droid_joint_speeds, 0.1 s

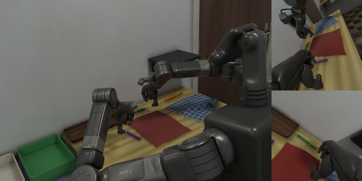R joints 104 19 -87 87 59 -84 74, 607 -31 74, -1 0 -100, 100 -10 -1, 27, tips 15 16 109, 16 73 108, 6 44 74, -10 40 66, -22 39 59. L joints 70 47 -39 107 85 -86 -11, 495 177 75, 0 0 -100, -49 87 0, 27, tips 15 -16 109, 16 -73 108, 6 -43 74, -10 -40 65, -21 -39 59. Torso joints 185. Base. Camera -318 650 672, 76 -50 -41, -58 -81 -8

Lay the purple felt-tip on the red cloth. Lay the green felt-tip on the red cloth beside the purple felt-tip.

[-0.07, -0.49, -0.07, -0.99, -0.01, 0.33, -0.34, 0.75, 0.001, -0.089, 0.008, -0.013, 0.076, 0.026, 0.000, 0.000, 0.021, -0.003, -0.001, 0.024, 0.000, 0.000, 0.000, 0.20, -0.45, -0.17, -0.75, 0.28, -0.20, -1.12, 0.74, -0.009, 0.089, 0.008, -0.013, -0.076, 0.026, 0.000, -0.005, 0.024, 0.000, 0.001, 0.011, 0.000, 0.000, 0.000, -0.005, 0.000, 0.000, 0.00]
